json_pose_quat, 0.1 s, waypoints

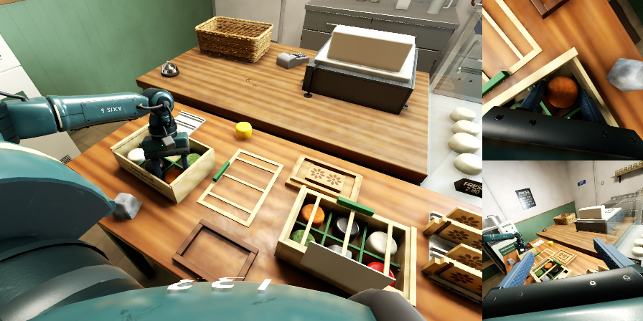R 379 -344 1208, 63 77 -7, 77 -63 -5, 110. L 369 411 900, -25 -21 -94, -65 76 0, 60. Base. Head 30 46. Camera 99 40 1399, 60 35 -72, 50 -87 0
{"right": {"position": [0.379, -0.344, 1.208], "rotation": [0.308, -0.668, -0.299, -0.608], "gripper": 0.110}, "left": {"position": [0.369, 0.411, 0.900], "rotation": [0.156, 0.342, -0.925, 0.057], "gripper": 0.060}, "base": [0.000, 0.000, 0.000], "head": [0.522, 0.801]}

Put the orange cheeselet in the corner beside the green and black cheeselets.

{"left": {"position": [0.369, 0.412, 0.900], "rotation": [0.157, 0.342, -0.925, 0.058], "gripper": 0.056}, "base": [0.000, -0.001, 0.001]}
